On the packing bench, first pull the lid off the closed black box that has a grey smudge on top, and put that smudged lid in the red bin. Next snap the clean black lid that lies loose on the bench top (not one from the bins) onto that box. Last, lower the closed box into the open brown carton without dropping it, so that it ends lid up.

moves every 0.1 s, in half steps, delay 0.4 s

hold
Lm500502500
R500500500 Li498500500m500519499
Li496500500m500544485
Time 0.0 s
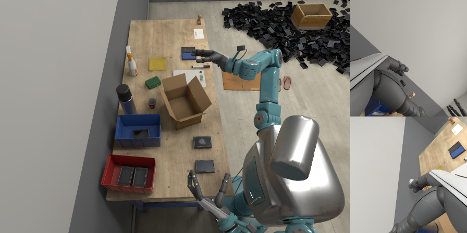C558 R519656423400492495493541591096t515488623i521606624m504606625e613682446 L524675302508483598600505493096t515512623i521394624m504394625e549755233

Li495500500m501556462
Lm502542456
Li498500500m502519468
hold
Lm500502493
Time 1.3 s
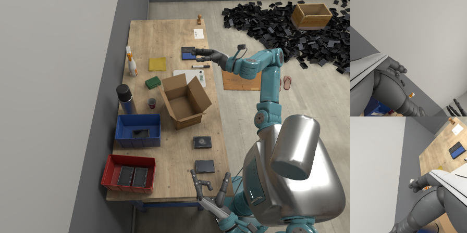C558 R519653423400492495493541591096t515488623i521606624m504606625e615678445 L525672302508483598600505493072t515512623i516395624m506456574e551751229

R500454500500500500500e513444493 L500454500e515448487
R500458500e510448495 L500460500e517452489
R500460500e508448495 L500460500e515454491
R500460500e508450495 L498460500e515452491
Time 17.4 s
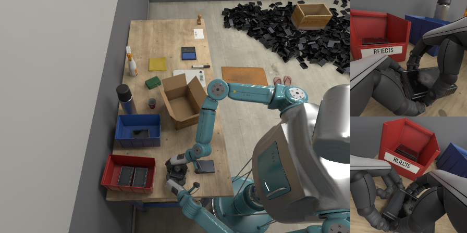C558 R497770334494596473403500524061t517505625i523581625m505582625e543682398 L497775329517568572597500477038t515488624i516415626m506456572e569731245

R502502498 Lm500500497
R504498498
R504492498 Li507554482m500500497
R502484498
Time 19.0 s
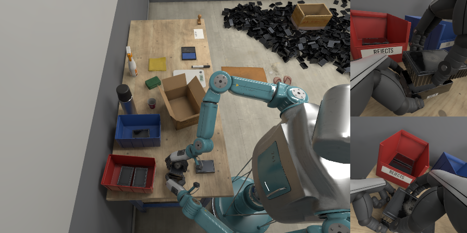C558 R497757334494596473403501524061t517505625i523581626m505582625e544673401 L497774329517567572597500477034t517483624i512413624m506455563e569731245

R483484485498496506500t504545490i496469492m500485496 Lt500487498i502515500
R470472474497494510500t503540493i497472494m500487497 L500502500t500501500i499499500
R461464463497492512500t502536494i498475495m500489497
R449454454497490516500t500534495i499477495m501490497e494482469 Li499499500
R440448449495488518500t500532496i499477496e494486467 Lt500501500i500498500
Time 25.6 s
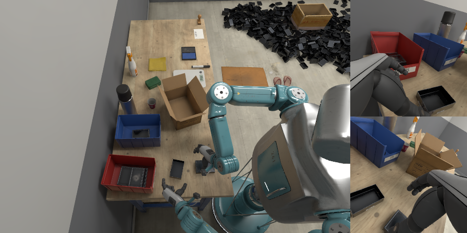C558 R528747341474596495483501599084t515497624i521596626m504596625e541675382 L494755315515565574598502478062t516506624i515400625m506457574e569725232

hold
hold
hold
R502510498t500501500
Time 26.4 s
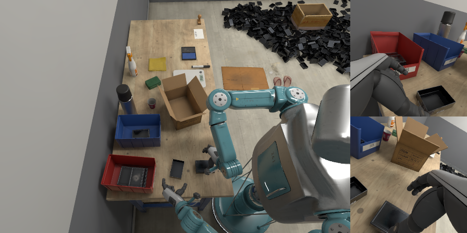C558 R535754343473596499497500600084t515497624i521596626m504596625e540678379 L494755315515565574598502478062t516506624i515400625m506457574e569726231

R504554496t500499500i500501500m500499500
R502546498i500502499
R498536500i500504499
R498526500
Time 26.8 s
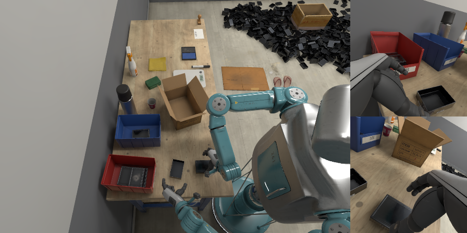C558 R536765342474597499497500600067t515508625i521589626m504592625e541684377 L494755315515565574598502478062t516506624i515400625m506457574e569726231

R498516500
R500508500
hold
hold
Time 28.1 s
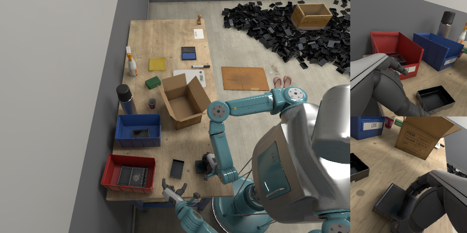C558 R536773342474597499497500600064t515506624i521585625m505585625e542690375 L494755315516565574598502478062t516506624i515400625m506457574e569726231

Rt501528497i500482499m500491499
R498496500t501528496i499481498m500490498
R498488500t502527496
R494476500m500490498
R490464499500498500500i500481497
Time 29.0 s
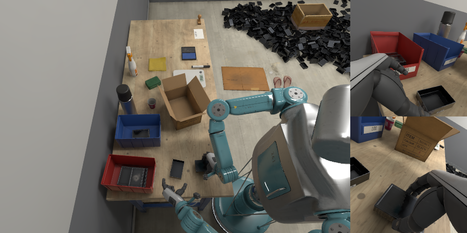C558 R534767342474597499495500600058t515510625i521583625m504584625e541687376 L494755315516565574598502478062t516506624i515400625m506457574e569726231

R458484501496466500500
R458490501496462500500
R456490501494462500500e503488542
R456490499494462500500e504494548
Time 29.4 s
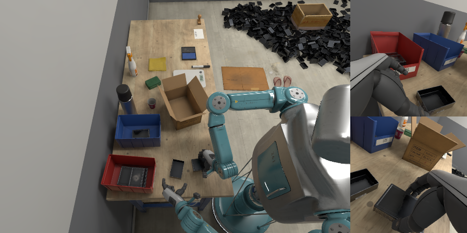C558 R527761342475596492477503597058t515509625i521583625m505583625e540680380 L494755315516565574598502478062t516506624i515400625m506457574e569726231

R458490499494462500500e507492547
R458490499494462500500
R460492499494462500500
R464494499496462500500
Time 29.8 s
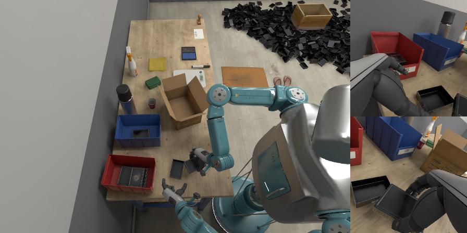C558 R518759341479596481451506587058t515509625i521583625m505583625e541676389 L494755315515565574598502478062t516506624i515400625m506457574e569726231

R468496498496462500500
R470496498494464500500
R470498498494464500500
R470498498494462500500
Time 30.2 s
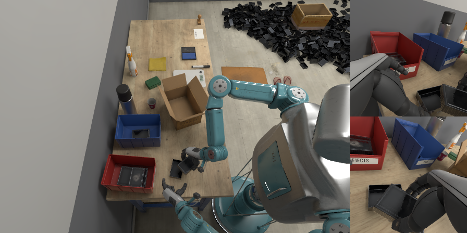C558 R510757341486595473429509570058t515509625i521583625m505583625e543673397 L494755315516565574598502478062t516506624i515400625m506457574e569725232

R470498496494462502500
R472498498494462502500
R474498496494464500500
R476498496496470500500
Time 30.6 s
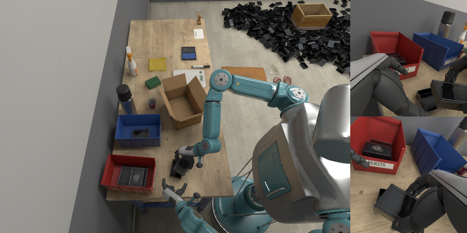C558 R505757340494594468415512551058t515509625i521583625m505583625e545671403 L494755315516565574598502478062t516506624i515400625m506457574e569725232

R480498499496476500500e505506514
R486500499498484500500e505510514
R492500499498490500500t503527496i499482498e503512510
Re502504504
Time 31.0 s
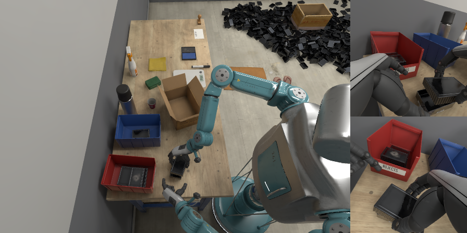C558 R500756339503593464405513527058t515509625i521583625m505583625e546671407 L494755315515565574598502478062t516506624i515400625m506457574e569725232

hold
hold
hold
R493522510498500500500
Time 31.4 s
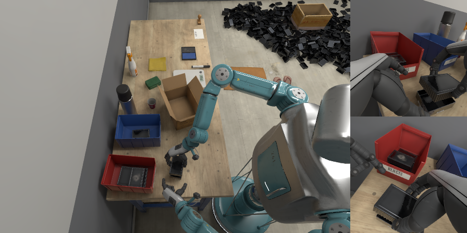C558 R498756339506593463403514518058t515509625i521583625m505583625e547672409 L494755315516565574598502478062t516506624i515400625m506457574e569726231

R489540517496502500500
R491544515
R496532506
R502520500
R506512498
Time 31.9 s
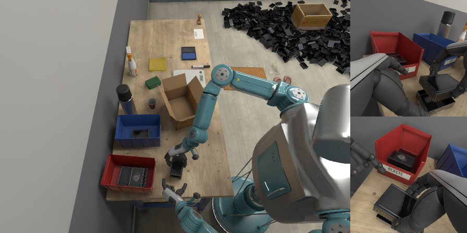C558 R497759340506592462403514518058t516509625i521583625m504583625e547675410 L494755315515565574598502478062t516506624i515400625m506457574e569726231

R510506499
R512502497
R509500493
R503500490
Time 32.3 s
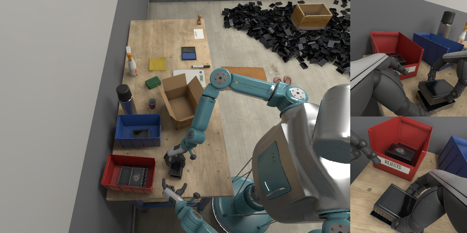C558 R496765341506592461403514519059t516509625i521583625m504584625e547679410 L494755315516565574598502478062t516506624i515400625m506457574e569726231

R499500488
R499500490
R499500490504500498500
R499502492506500498500
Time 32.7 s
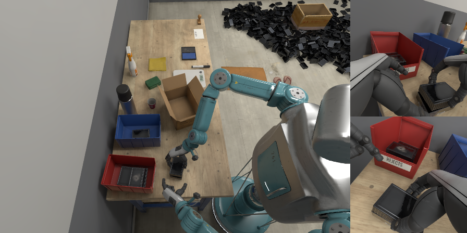C558 R498766340506592461403514519061t516508625i521584626m504584625e547680410 L494755315516565574598502478062t516506624i515400625m506457574e569726231

R499502492506500498500
R498502494506500500500t500529496m500491499
R500502496
R502502496504500502500
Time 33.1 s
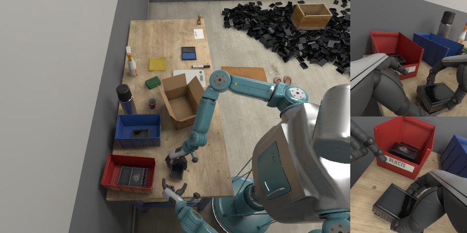C558 R498766338506593463403514519061t516507624i521584626m504584625e546679407 L494755315516565574598502478062t516506624i515400625m506457574e569726231

R504502496504500504500
R506500498502500506500
R506502498501500508500
R506502500501500508500
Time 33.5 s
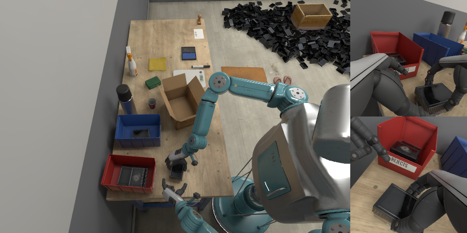C558 R498766337506594466403513520062t515507624i521584626m504585625e545679405 L494755315516565574598502478062t516506624i515400625m506457574e569726231

R506504498501500508500
R506504498503500508500
R506506496503500508500
R504508498504500506500
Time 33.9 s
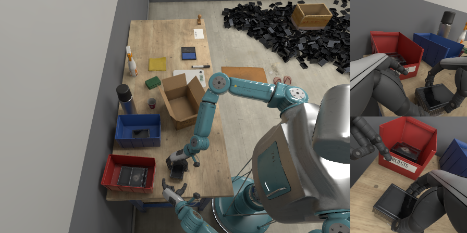C558 R499767337501595468402508520062t515507624i521584626m504585625e545681405 L494755315516565574598502478062t516506624i515400625m506457574e569726231

R502510498506500504500
R500510498
hold
R500502500502500500500
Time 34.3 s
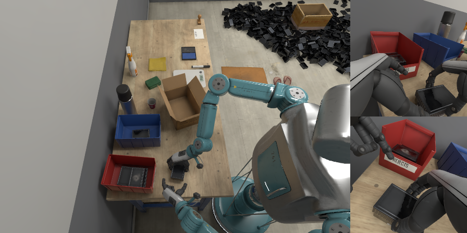C558 R500768336496595470402502520062t515507624i521584626m504585625e545683405 L494755315516565574598502478062t516506624i515400625m506457574e569726231

hold
hold
R500504500t502535494i500477496m500488498e498496496
R500510500t505552484i499465491m500482496
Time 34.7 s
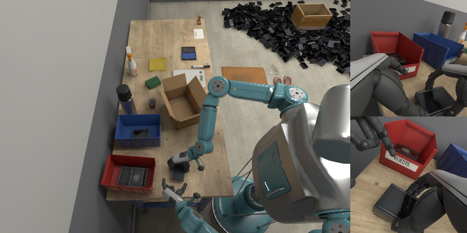C558 R500769336495596472402501520062t515507624i521584626m504585625e545684403 L494755315516565574598502478062t516506624i515400625m506457574e569726231

R500518500t505555481i499463490m500480495
R500524500t505556481i499462490m500479495
R502532502m501480496
R502540502
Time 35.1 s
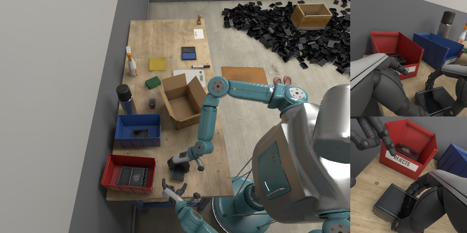C558 R500770336495596473402500520061t515508624i521584626m504585625e544684402 L494755315516565574598502478062t516506624i515400625m506457574e569726231

R502540502
hold
R502534502
R502526502
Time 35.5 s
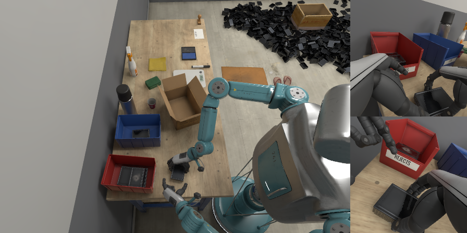C558 R500771336494596472402499520060t515507624i520583625m504583625e545685402 L495755315515565574598502478062t516506624i515400625m506457574e569726231

R502504500
R502480500
R502454500
R502436500
R502442500
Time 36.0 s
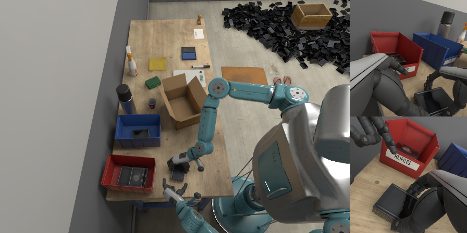C558 R500771336494596472402500520061t515507624i520583625m504583625e545685402 L494755315515565574598502478062t516506624i515400625m506457574e569726231

R500458500
R498476500e500476500
hold
hold
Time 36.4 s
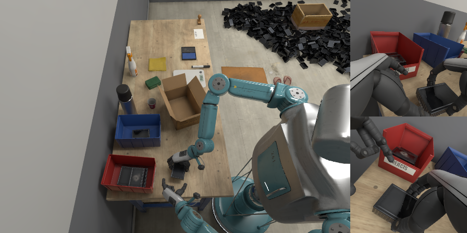C558 R500762336494596473402500520061t515507624i520583625m504583625e545678405 L494755315515565574598502478062t516506624i515400625m506457574e569726231

hold
R499490508t505554483i500465491m500481495
R499474516t504547487i500470493m500484496
R498452526t503543490i500473495m500486497
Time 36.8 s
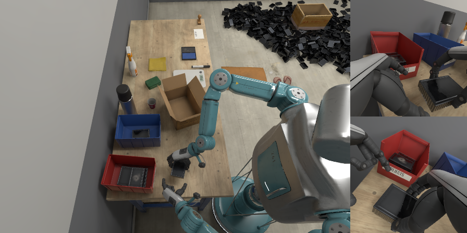C558 R500758336495596473402500520061t515507624i520583625m504583625e545675405 L494755315516565574598502478062t516506624i515400625m506457574e569726231

R499436534t503540492i501475496m500487498
R499420546t502537493i500477496m501488498
R498410556500502500500t502535494i500478497m501489498
R499414566500510500500t502534495
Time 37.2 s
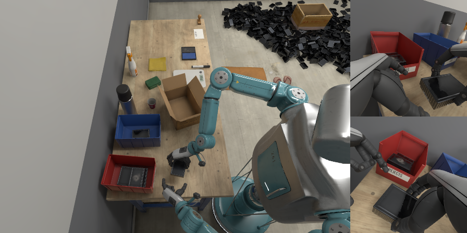C558 R500752339495596473402500520061t515507624i520583625m504583625e547671408 L494755315516565574598502478062t516506624i515400625m506457574e569726231

R501426574500516500500t502533495i500479497m500489498e548452554
R504440587500524498500i500480497
R505450597500530500500t502532495
R506460603500536500500m500490498e556504562
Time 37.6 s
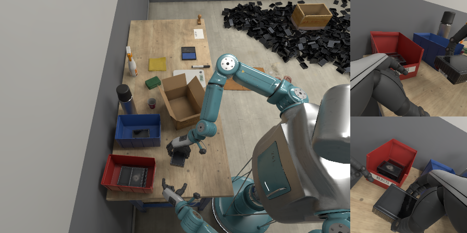C558 R499737349494596473402500522061t515507624i521583625m504584625e554660420 L494755315516565574598502478062t516506624i515400625m506457574e569726231

R506464607500538500500e556518560
R506466609500540500500e554512550
R508470607500540500500
R510482605500540500500
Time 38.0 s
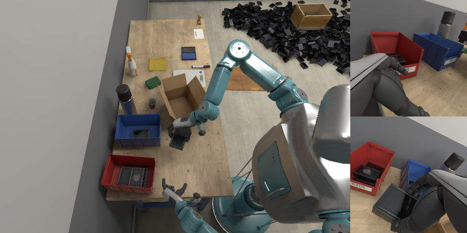C558 R500723370488596474410500543062t515506624i521583625m504584625e566656432 L494755315516565574598502478062t516506624i515400625m506457574e569726231

R512498603500538500500t503531496i499481497
R517518602502538500500
R519532600502538500500
R521544596502538500500
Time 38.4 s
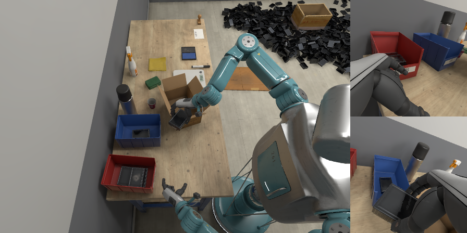C558 R502718390481596477423500564062t515507624i521583625m504584625e578659442 L494755315516565574598502478062t516506624i515400625m506457574e569726231

R519552594504536498500
R512564581504530498500e517534513
R503572568502524500500e506534506
R492586550502516500500e490528499 Le500500500
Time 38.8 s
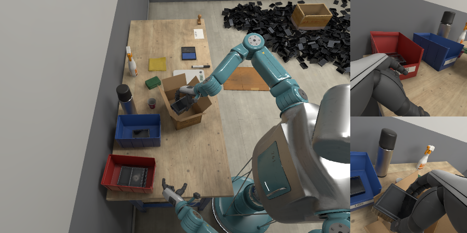C558 R505722412476596483444500583062t516506624i521583625m504583625e586666448 L494755315516565574598502478062t516506624i515400625m506457574e569726231

R486594533502510500500
R483600519
R483598513
R485588507e469534484
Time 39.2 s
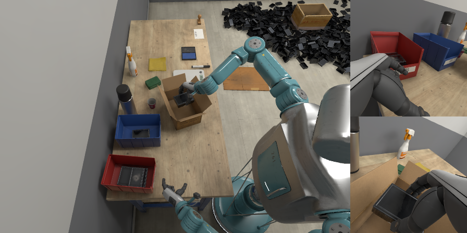C558 R507736428474596490462499592062t516506624i521583625m504583625e588672449 L494755315516565574598502478062t516506624i515400625m506457574e569726231

R490576503
R496558502
R498540500
R500524500
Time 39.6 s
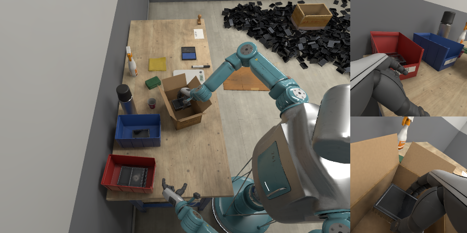C558 R504757433474596492464498593062t516506624i521583625m504583625e580678446 L494755315515565574598502478062t516506624i515400625m506457574e569726231

R500514500
hold
hold
hold
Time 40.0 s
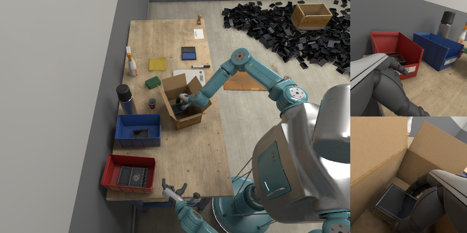C558 R503768433473596492464498593062t516506624i521583625m504583625e577682444 L494755315515565574598502478062t516506624i515400625m506457574e569726231

Rt500516499i500490499m500495499
Rt499500500i500500501m500499500
Rt500499500i500501500m500501500
Rt500499500i500501500m500502500
Rt500499500i500502500m500502500
Rt500498500i500503500m500503500
Rt500494500i500509500m500508500
Rm500508500
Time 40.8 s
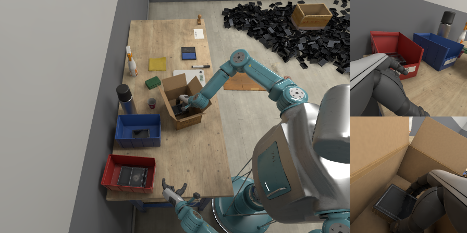C558 R503769433473596492464498593067t516503624i521586626m504586625e577682443 L494755315516565574598502478062t516506624i515400625m506457574e569726231

Rt499497500
hold
R500494500t499501500
R500486500t500501500
R502470500
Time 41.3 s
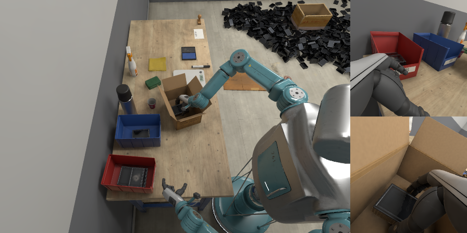C558 R503769433473596492464498593081t516498624i521594625m504594625e577682443 L494755315516565574598502478062t516506624i515400625m506457574e569726231

R502454498
R504434498
R506420496
R510410495
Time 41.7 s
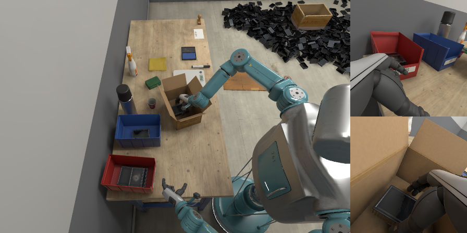C558 R503765433473596492464498593080t515499624i521594625m504594625e578681444 L494755315516565574598502478062t516506624i515400625m506457574e569726231

R513406493
R515402491
R515400489e527476512
R515404489e523478510
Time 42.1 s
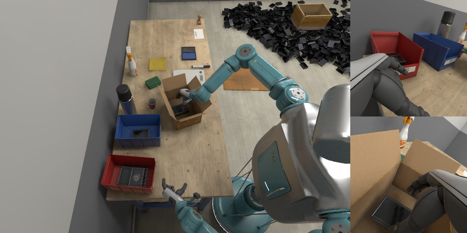C558 R505750432473596492464498593080t515499624i521594625m504594625e584677448 L494755315516565574598502478062t516506624i515400625m506457574e569726231

R515416491e518484503
R510436495e514490503
R506456496e510490503
R504474496
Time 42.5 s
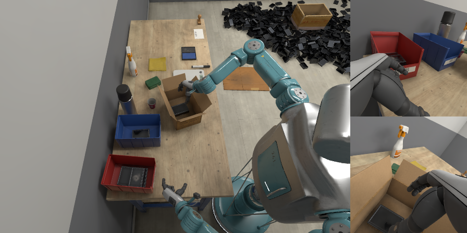C558 R508729430473596492464498593080t515499624i521594625m504594625e590672450 L494755315515565574598502478062t516506624i515400625m506457574e569725232

hold
R500498500
hold
hold
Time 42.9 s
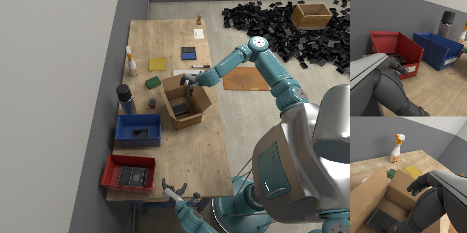C558 R510719429473596491464498593080t515499624i521594625m504594625e592670451 L494755315516565574598502478062t516506624i515400625m506457574e569726231

hold
hold
hold
hold
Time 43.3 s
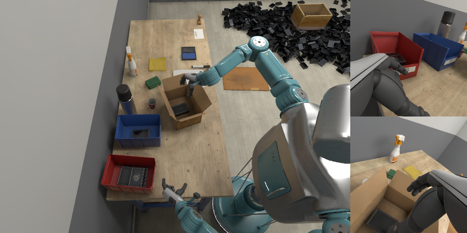C558 R510718429473596492464498593080t515499624i521594625m504594625e592670451 L494755315516565574598502478062t516506624i515400625m506457574e569726231

hold
hold
hold
hold
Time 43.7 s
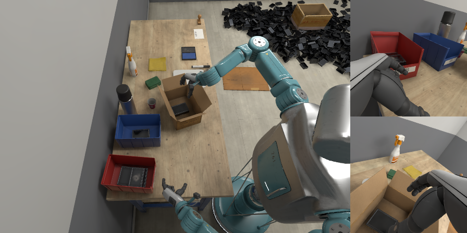C558 R510719429473596492464498593080t515499624i521594625m504594625e592670451 L494755315516565574598502478062t516506624i515400625m506457574e569726231

done
